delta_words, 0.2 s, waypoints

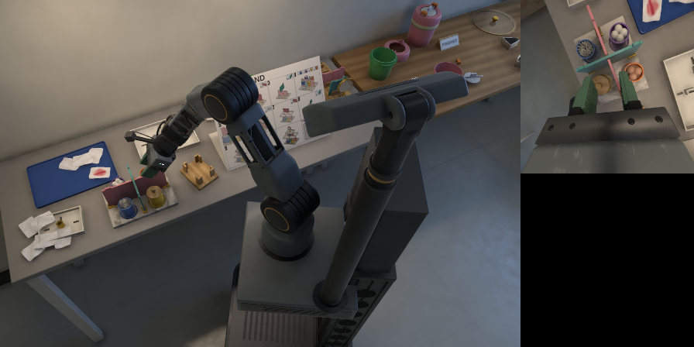R -334 1057 782, -59 79 -13, -22 0 98, 37. Base. Camera 1219, 1 81 59, 100 -1 0

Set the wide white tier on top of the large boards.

R left 2 down 4 away 49 tipaway 1 ccw 3 tipright 2 open 40
